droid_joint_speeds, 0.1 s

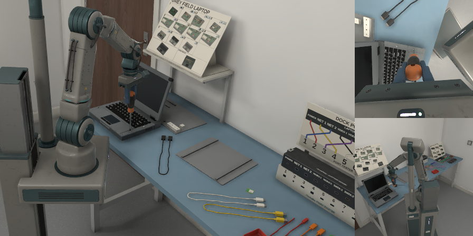R joints -63 8 -3 120 -2 53 -81, 257 330 202, 3 -3 -100, -61 -79 1, 31. Torso joints 490. Base. Camera 261 -1290 1013, 11 87 -48, 99 -9 8

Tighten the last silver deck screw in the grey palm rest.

[-0.12, 0.10, -0.11, -0.11, 0.01, 0.12, 1.97, 0.80, 0.000, 0.000, 0.000, 0.00]
